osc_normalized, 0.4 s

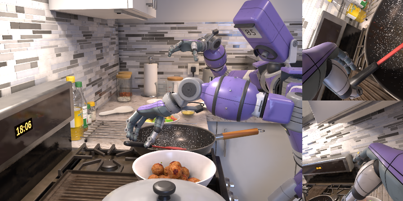R 474 -94 359, 20 84 -50, 95 -3 32, 96, tips 15 -12 123, 21 106 124, 4 106 125, -13 107 122. L 588 430 138, 38 30 -87, -80 59 -15, 41, tips 15 -19 125, 22 -75 126, 4 -75 126, -12 -75 122. Camera 444 1303 454, 12 -97 -21, -99 -13 -1

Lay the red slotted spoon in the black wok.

[0.000, 0.000, 0.000, 0.000, 0.000, 0.000, -1.00, 0.000, 0.000, 0.000, 0.000, 0.000, 0.000, 0.000, 0.000, 0.000, 0.000, 0.000, 0.000, -0.015, -0.011, 0.025, 0.000, 0.000, 0.000, 0.04, 0.001, 0.026, 0.000, -0.006, -0.025, 0.000, 0.000, -0.024, 0.000, 0.000, -0.029, 0.000]
